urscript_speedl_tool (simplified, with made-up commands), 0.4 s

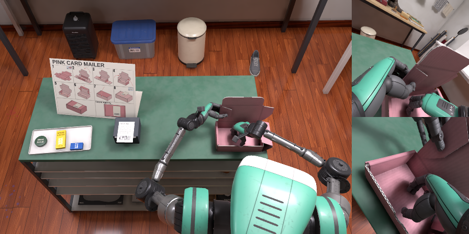R 274 1377 773, 4 99 -10, -42 11 90, 42, tips 15 19 124, 24 75 125, 6 75 125, -10 40 66, -22 39 60. L 206 1266 849, 92 39 -4, -2 -7 -100, 3, tips 15 -41 122, 21 -58 125, 4 -60 125, -12 -62 121, -28 -60 109. Base. Camera 2237, -2 83 55, 100 2 0

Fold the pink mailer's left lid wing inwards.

right: speedl(in_tool([0.000, 0.000, 0.000, 0.00, 0.00, 0.00]), a=5)
right: rq_move(143)
right: set_thumb([0.000, 0.000, 0.000])
right: set_index([0.000, 0.000, 0.000])
right: set_middle([0.000, 0.000, 0.000])
right: set_ring([0.000, 0.000, 0.000])
right: set_little([0.000, 0.000, 0.000])
left: speedl(in_tool([-0.004, 0.006, -0.010, 0.00, 0.00, 0.00]), a=5)
left: rq_move(255)
left: set_thumb([-0.003, 0.029, 0.011])
left: set_index([0.001, -0.017, 0.005])
left: set_middle([0.000, -0.011, 0.003])
left: set_ring([0.000, -0.005, 0.000])
left: set_little([-0.001, -0.006, 0.002])
set_base([0.000, 0.000, 0.000])
